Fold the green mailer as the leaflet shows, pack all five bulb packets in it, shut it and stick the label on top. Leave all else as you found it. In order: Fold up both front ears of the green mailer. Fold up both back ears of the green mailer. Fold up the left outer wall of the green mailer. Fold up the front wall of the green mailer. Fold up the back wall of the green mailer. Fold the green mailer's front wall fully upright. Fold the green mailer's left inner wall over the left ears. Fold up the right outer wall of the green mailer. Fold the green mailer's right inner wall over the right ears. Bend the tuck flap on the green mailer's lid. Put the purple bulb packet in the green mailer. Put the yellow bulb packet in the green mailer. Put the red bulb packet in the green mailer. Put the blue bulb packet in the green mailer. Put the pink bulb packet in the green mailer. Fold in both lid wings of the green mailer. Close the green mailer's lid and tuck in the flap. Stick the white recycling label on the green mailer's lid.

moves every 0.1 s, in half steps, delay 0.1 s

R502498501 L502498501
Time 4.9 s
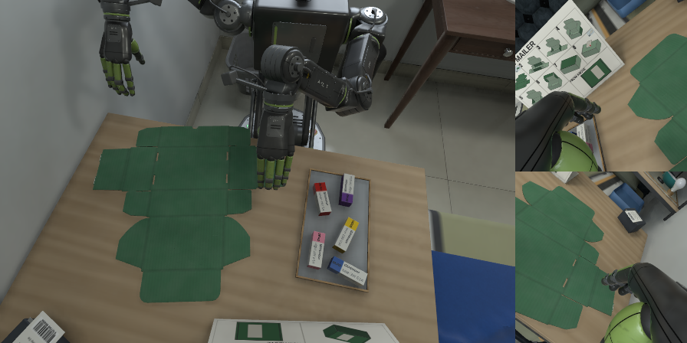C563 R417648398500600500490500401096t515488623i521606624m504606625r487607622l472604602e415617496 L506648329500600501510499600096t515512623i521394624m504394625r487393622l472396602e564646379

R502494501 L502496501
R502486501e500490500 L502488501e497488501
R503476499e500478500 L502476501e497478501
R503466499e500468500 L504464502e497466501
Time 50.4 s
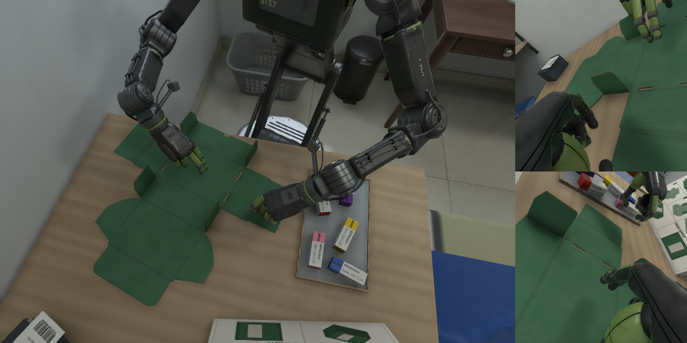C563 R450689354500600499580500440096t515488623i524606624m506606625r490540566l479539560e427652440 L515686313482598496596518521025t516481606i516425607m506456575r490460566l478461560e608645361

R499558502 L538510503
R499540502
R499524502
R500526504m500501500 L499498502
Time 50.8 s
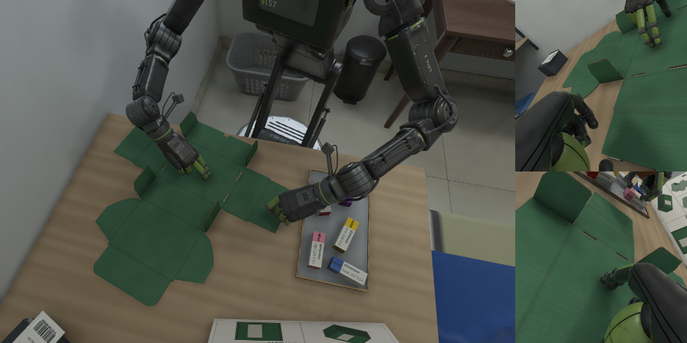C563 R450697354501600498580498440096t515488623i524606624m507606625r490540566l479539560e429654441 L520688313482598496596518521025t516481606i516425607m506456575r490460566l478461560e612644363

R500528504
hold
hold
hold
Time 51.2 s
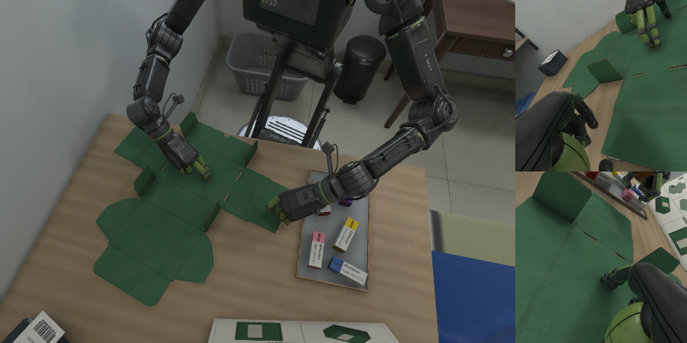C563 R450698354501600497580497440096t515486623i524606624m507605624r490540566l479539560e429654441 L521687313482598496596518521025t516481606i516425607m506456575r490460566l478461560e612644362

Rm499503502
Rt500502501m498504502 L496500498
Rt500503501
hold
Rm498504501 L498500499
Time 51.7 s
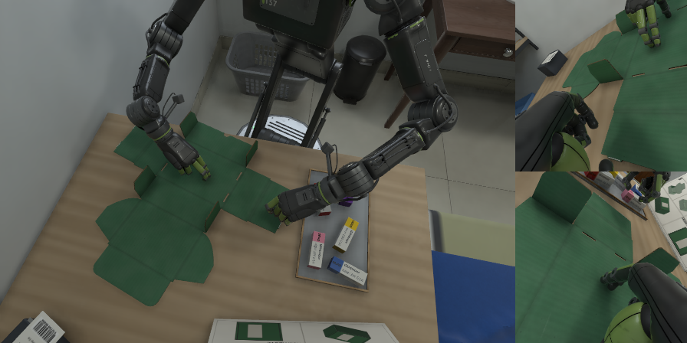C563 R450698354502600496580496440096t515487623i524606624m507605625r490540566l479539560e429654441 L520688313482598496596518521025t516481606i516425607m506456575r490460566l478461560e612644362

Rt500503501m498505501
Rm497505501
L500520500
Rm497505501 L504554500
Rt500503501m497506501 L506570501
L504560500
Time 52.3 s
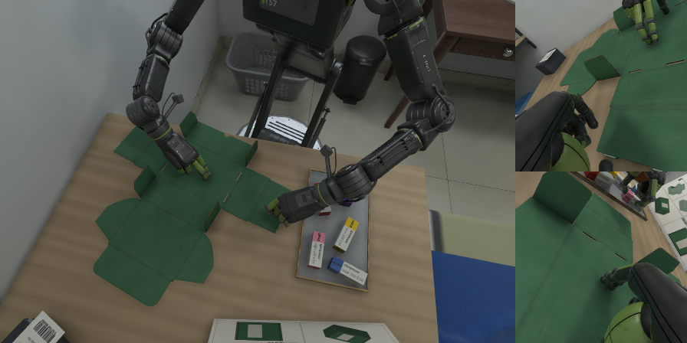C563 R450698354502600496580496440096t515487623i524606624m507605625r490540566l479539560e429654441 L521693313482598497596518521025t516481606i516425607m506456575r490460566l478461560e611646363

R500528504 L500542500
L500528500
Rm497506500 L498516499t500501500
Rm497506500 L495510502
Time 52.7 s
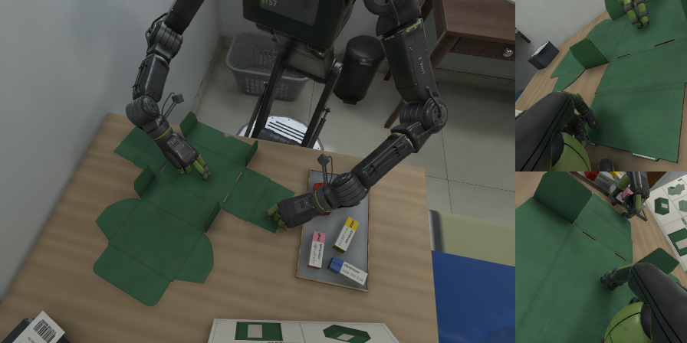C563 R450698354502600496580496440096t515488623i524606624m507606626r490540566l479539560e429654441 L521702314482598496596518521025t516480606i516425607m506456575r490460566l478461560e609650365

Rm497506500 L487510505
L480510508
L479510510t501501501
Rm497507500 L485510508
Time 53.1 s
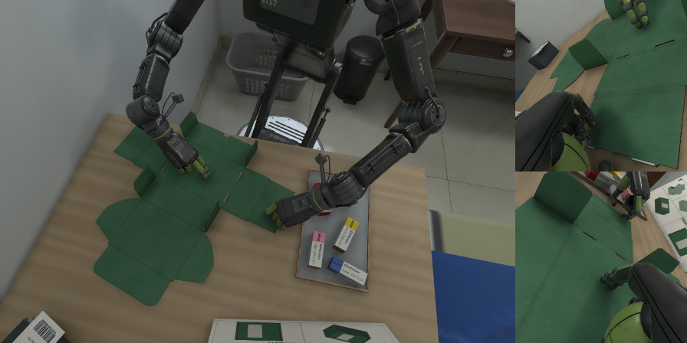C563 R450698354502600496580496440096t515488623i524606624m506606626r490540566l479539560e429654441 L520703314483598496596518521025t515481606i516425607m506456575r490460566l478461560e608650365

Lt502501501
Lt503501501
hold
Rm498505500 L496510503t504501501
hold
Rm498504500 L494510504
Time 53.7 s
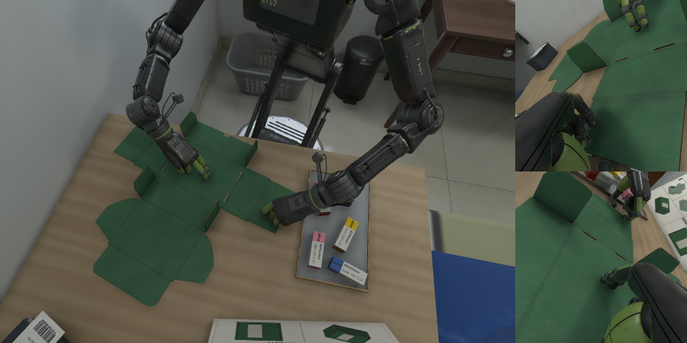C563 R450698354502600496580497440096t515488623i524606624m506608625r490540566l479539560e429654441 L518702315483598496596518521026t515481606i516425607m506456575r490460566l478461560e607651365

Rm498503500 L490510506t504501501
L490510506
Rm499503500
Rt501503501m499503500 L492510507
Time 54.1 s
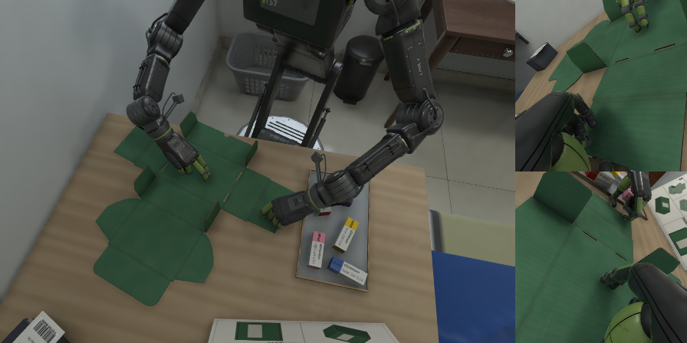C563 R450698354501600496580497440096t515487623i524606624m506608625r490540566l479539560e429654441 L518702315483598496596517521026t515482607i516425607m506456575r490460566l478461560e607651365

Rm499503500
hold
Rt501504501m499502501 Lt505500500
hold
L489510508
Rt501505502m499501502 L487510509
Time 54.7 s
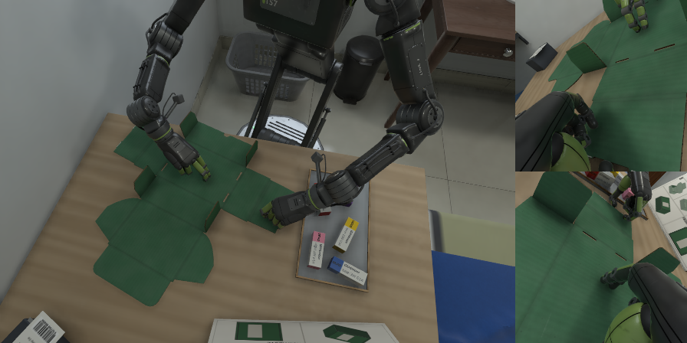C563 R450698354501600496580497440096t515487622i524606624m506608624r490540566l479539560e429654441 L517702315483598496596517520026t515482607i516425607m506456575r490460566l478461560e607651365

L486510511t505499500
L486510511t506499500
hold
Rt500506502 Lt506498500
Rm499501501 Lt507498500
hold
Lt507497500
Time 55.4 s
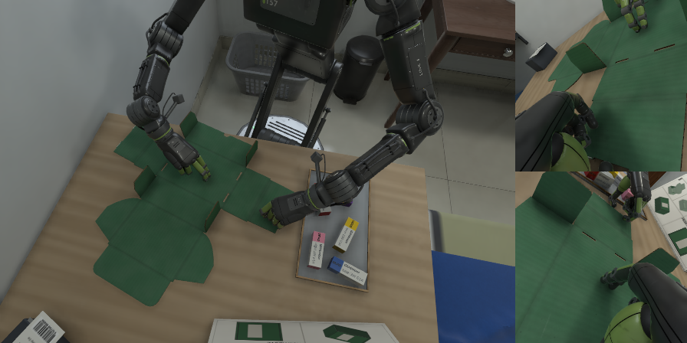C563 R450698354501600496580497440096t515487623i524606624m506607625r490540566l479539560e429654441 L517702315483599496596517520027t515483607i516425607m506456575r490460566l478461560e607651365

L486506511
Rt500506502 L483500512
L482490513t508496499e502496496
Rt500507502m499500501 L481478515
L480466513
Rm499499502 L478462513t508494497
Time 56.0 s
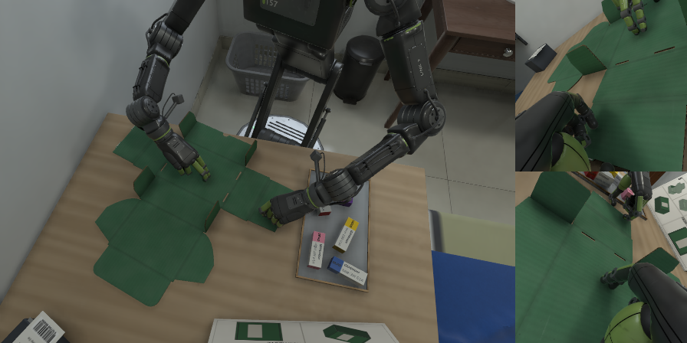C563 R450698353501600496580497440096t515486622i524606624m506608625r490540566l479539560e429655441 L517700316484599496596517520028t516484608i516425607m506456575r490460566l478461560e608649364

Rt501509503 L475458514
Rt502509503 L474458516502500501500t507493497
Rt502510503 L471458517502502501500
Rm500499502 L471460519502506501500t506495498
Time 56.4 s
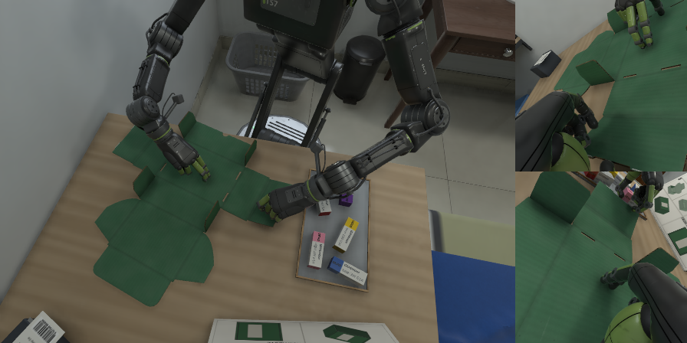C563 R449698354502600496580496439096t514486622i524606624m506608625r490540566l479539560e429655441 L514690317483598496597517519025t518481606i516425607m506456575r490460566l478461560e608647362

Rm500498502 L468458520502508501500
Rt502509503 L469452518500510500500t499500501
Rm499496502 L469448518500512500500t495503502
Rt502509503m499495502 L462448522500512500500t494504502
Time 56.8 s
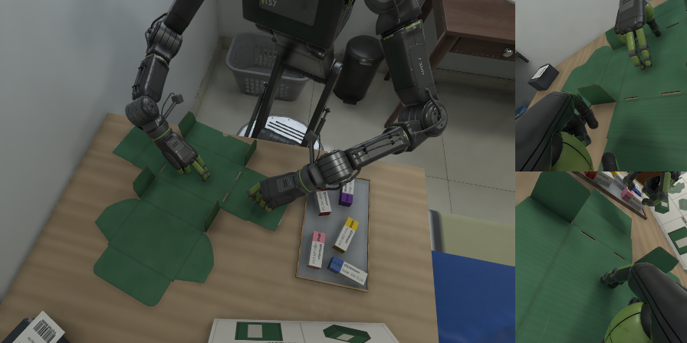C563 R449698354501600496579497439096t515487623i524606624m507609625r490540566l479539560e429654441 L508682321483598497597517514021t523477605i516425607m506456575r490460566l478461560e605646359

L456452525500512500500
Rm499495501 L453454528500514500500
L449460531500514500500t499501500
Rm499494501 L444466532500514500500
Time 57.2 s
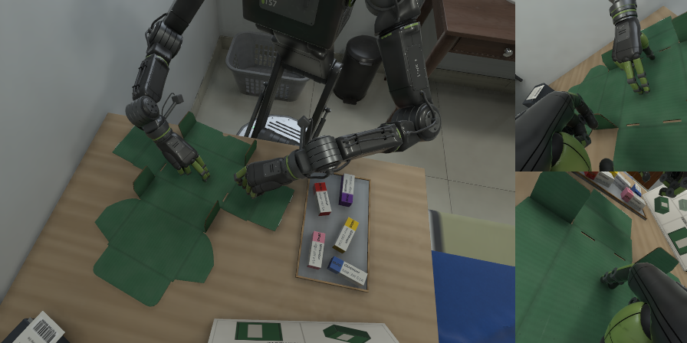C563 R449698354501600496580496440096t515487623i524606624m507608625r490540566l479539560e429654441 L499672326483598499598517505025t517481607i516425607m506456575r490460566l478461560e598644355

Rm499494502 L442472531500514500500
Rt502511503 L442478531500512500500
L444486532501512503500
Rm499494503 L446494531502512505500
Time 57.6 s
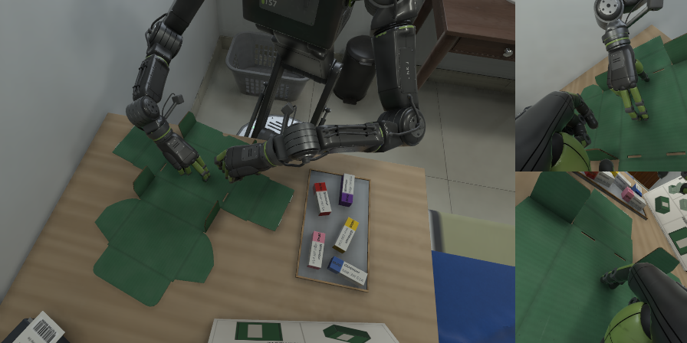C563 R449698353501600496580497440096t515486623i524606624m506608624r490540566l479539560e429654441 L487666333483598501598517495026t516481606i516425607m506456575r490460566l478461560e587644351

Rm499493503 L458498526502510505500
Rt502512503 L474500516500506504500
L487500507
Rm499492502
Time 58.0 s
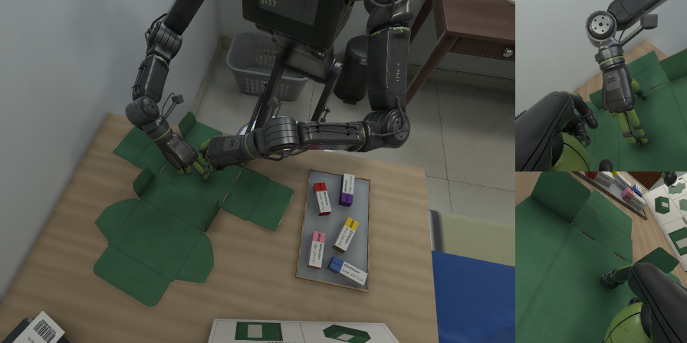C563 R449698354501600496580497440096t515487623i524606624m506608625r490540566l479539560e429654441 L478665339480598503597520488026t516481606i516425607m506456575r490460566l478461560e579645351

L508494497
Rm499491503 L524480496
Rt503513504 L537468498500498500500
L543464499500496500500
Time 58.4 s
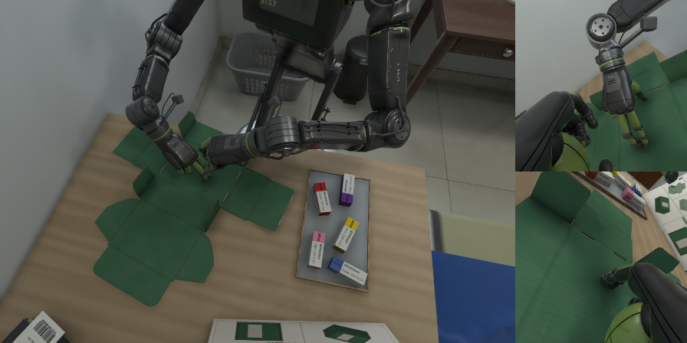C563 R449698353501600496580497440096t515487622i524606624m506608625r490540566l479539560e429654441 L479664339479598503597521488026t516481606i516425607m506456575r490460566l478461560e580644351

Rm499491503 L547472512501500498500
L548486535500508496500
Rm499491502 L546504561499514493500
L544516578498520490500
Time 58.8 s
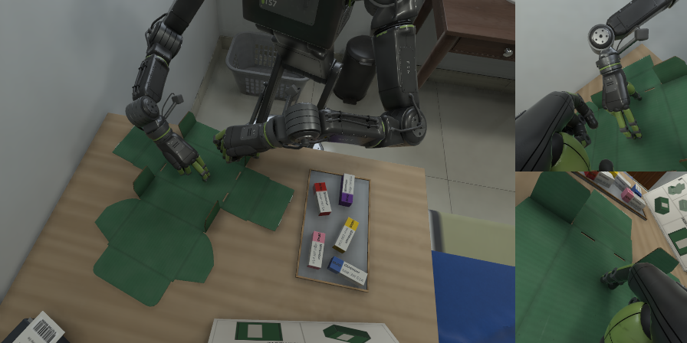C563 R449698353502600496580496440096t515487623i524606624m506607625r490540566l479539560e429654441 L489658342480598502597520487026t516481606i516425607m506456575r490460566l478461560e589642351

Rm499490502 L534516566500516491500
L515508532501508494500
Rt502513503m499490502
hold
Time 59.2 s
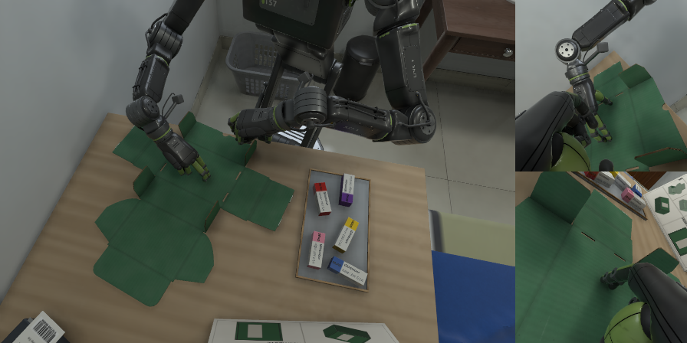C563 R450698353501600496580497440096t515487623i524606624m506607625r490540566l479539560e429654441 L496661355486599503596514477026t516481606i516425607m506456575r490460566l478461560e594643353

hold
L515516470499488502500
L530532439501474503500
Rt502513504m499489503 L537540425501468503500
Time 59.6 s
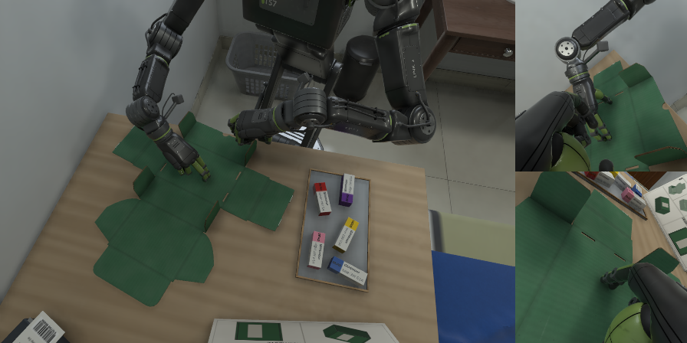C563 R449698353501600496580497440096t515487623i524606624m506607625r490540566l479539560e429654441 L497662352486599503597514480026t516481606i516425607m506456575r490460566l478461560e596643353

L536540427501468503500
L536540428499468502500
L536540428499468502500
L536544431499470502500
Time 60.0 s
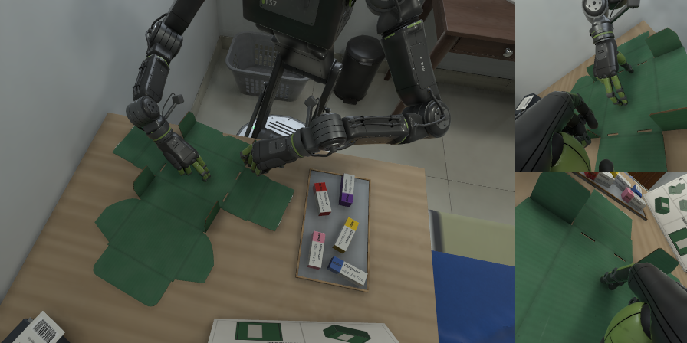C563 R450698353501600496580497440096t515488623i524606624m506607625r490540566l479539560e429654441 L505671337484599500599516503026t516481606i516425607m506456575r490460566l478461560e606644358

L536548435499472502500
L536552442499482502500
L537558447
L539564452
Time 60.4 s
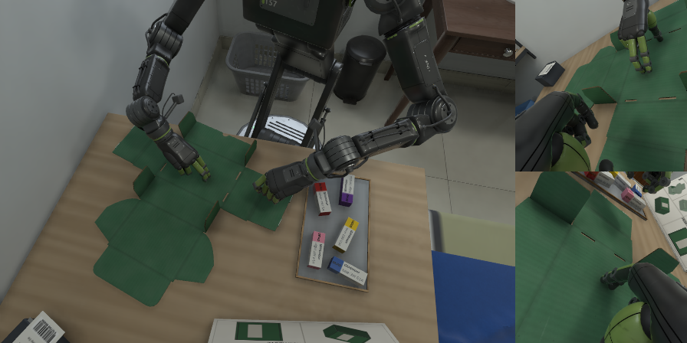C563 R450698353501600496580497440096t515488623i524606624m506607625r490540566l479539560e429654441 L513681323483598497596517522026t516481606i516425607m506456575r490460566l478461560e611644362

L537564458
L522540473
hold
hold
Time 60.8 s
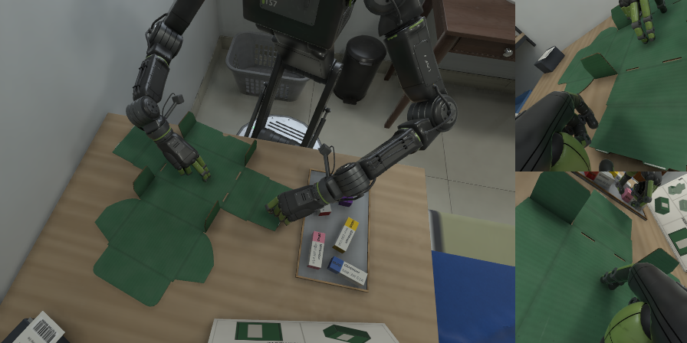C563 R450698353501600496580497440096t515488623i524606624m506607625r490540566l479539560e429654441 L521693315483598496596518522026t516481606i516425607m506456575r490460566l478461560e612646364

Rt502512503m500489502
L500504500
Rt502511503 L498526499
L498550499
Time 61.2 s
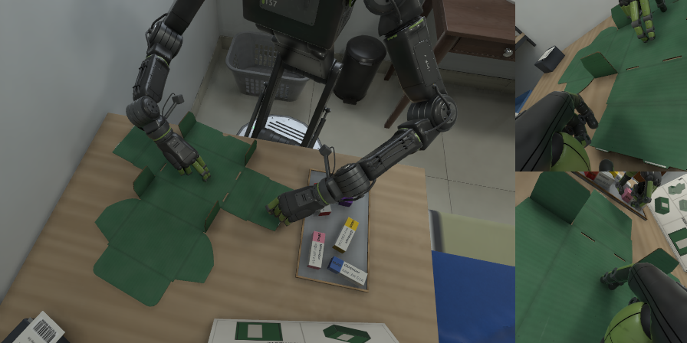C563 R450698353501600496580497440096t515488623i524606624m506606625r490540566l479539560e429654441 L521694314483598496596518522026t516481606i516425607m506456575r490460566l478461560e612646364

L498550499
L498538499
L491520504
L487506507
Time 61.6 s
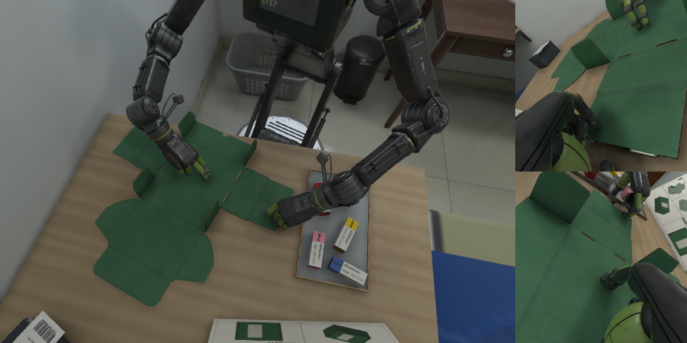C563 R450698353501600496580497440096t515488623i524606624m506606625r490540566l479539560e429654441 L521702314483598496596518522026t516481606i516425607m506456575r490460566l478461560e610649365

L481506511
L478506513
L479506512
Rm500490502 L484506510
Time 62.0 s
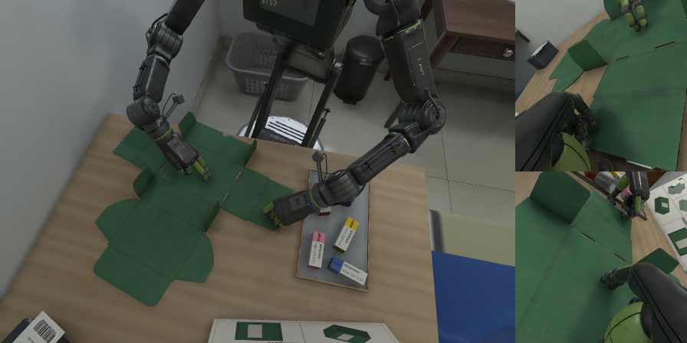C563 R450698353501600496580497440096t515488623i524606624m506606625r490540566l479539560e429654441 L518703316483598496596517522025t515481606i516425607m506456575r490460566l478461560e608650365

L490506506t502501500
hold
Lt504500500
hold
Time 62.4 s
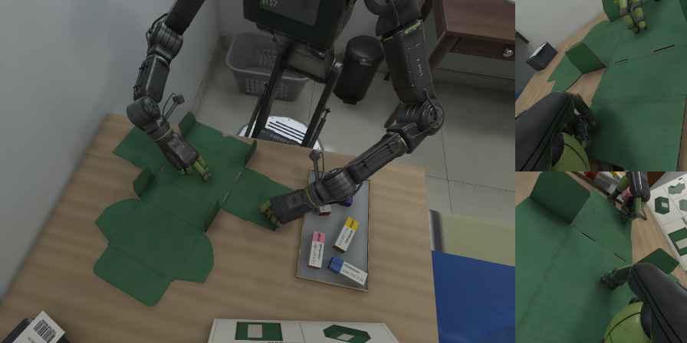C563 R450698353501600496580497440096t515488623i524606624m506606625r490540566l479539560e429654441 L517702316483599496596517522026t514482606i516425607m506456575r490460566l478461560e607651365

Rm500491502 Lt505500501
L492506507
L489506508
Rt502511503
Rm500491503 L489508508t505499500
Lt504499500
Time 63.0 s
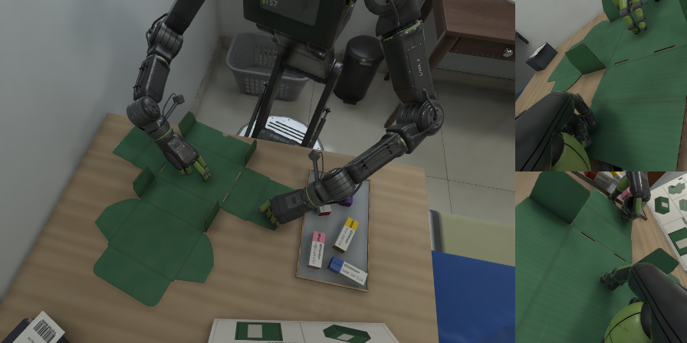C563 R450698353501600496580497440096t515488623i524606624m506606625r490540566l479539560e429654441 L516702317483598496596517521026t516482607i516425607m506456575r490460566l478461560e607651365

Rm500491503 Li500499501
Rt502510502
Rt502509502 L495508506
L491508509i500498501
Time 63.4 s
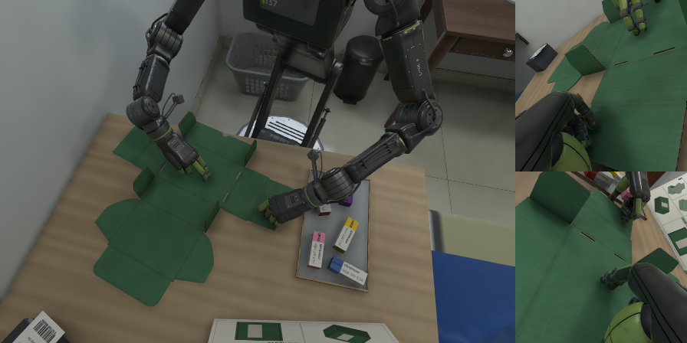C563 R450698353501600496580497440096t515488623i524606624m506606626r490540566l479539560e429654441 L515702317483598496596518522025t517481606i516426607m506456575r490460566l478461560e607651365

Lt502500501
Li499498502
Rm500491502 Lt501500501
hold
L496508503
L494508504
L493508505
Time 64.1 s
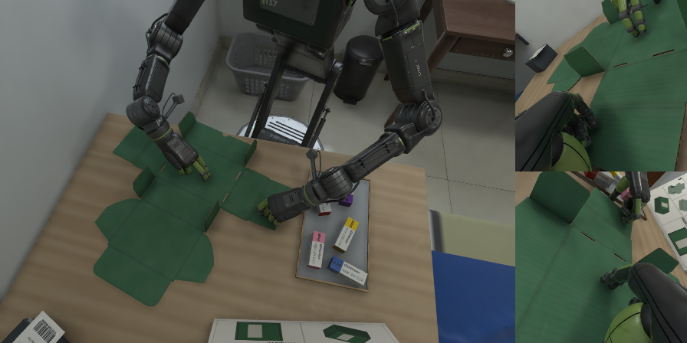C563 R450698353501600496580497440096t515488623i524606624m506606626r490540566l479539560e429654441 L515702317483598496596518522026t517481607i516425608m506456575r490460566l478461560e606651365

Rt502509502 L490508506t501500500
L493508505t501500500i500499501
Rm500491501
Lt501500501
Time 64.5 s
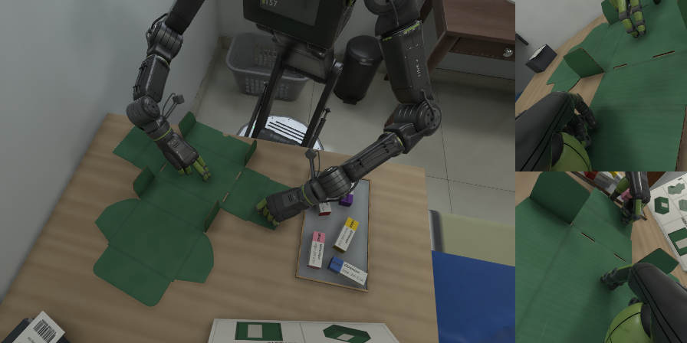C563 R450698353501600496580496440096t515488623i524606624m506606625r490540566l479539560e429654441 L514702318483598496596518522026t517482606i516424608m506456575r490460566l478461560e606651365

hold
Rm500492502 Lt500500501
hold
Rt503509502 L496504503
Rt503508502 L496494503i499500500
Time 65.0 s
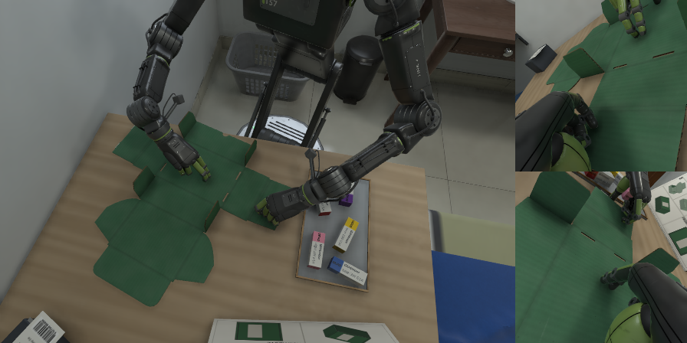C563 R450698353501600496580497440096t515488623i524606624m506606625r490540566l479539560e429654441 L514702318483598496596518522026t516482607i516424608m506456575r490460566l478461560e606651365

L496478503i500500499
Rm500491503 L494464504
L491458504t500500499
Rt502507502 L488456505499502502500
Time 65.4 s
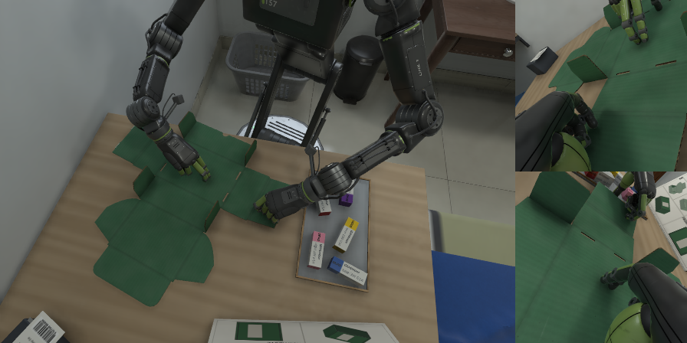C563 R450698353501600496580497440096t516488623i524606624m507606625r490540566l479539560e429654441 L512696319483598496596518522027t517482607i516424607m506456575r490460566l478461560e607650364

L487456507i500501500
Rm499492503 L484454510501504503500t500499499
Rm499492503 L480452513500508504500
Rt501507502 L475452514500510504500
